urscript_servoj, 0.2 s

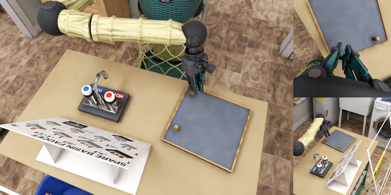R joints 97 17 89 110 82 79 59, 640 180 104, 24 18 -96, 58 -81 -1, 12. Torso joints 603. Camera 1110 117 834, -47 -14 -87, -17 98 -7
servoj([1.7005, 0.3014, 1.5448, 1.9264, 1.4370, 1.3769, 1.0322])
rq_move(228)
set_torso([0.603])

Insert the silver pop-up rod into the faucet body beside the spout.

servoj([1.7130, 0.3019, 1.5537, 1.9245, 1.4527, 1.3843, 1.0287])
rq_move(235)
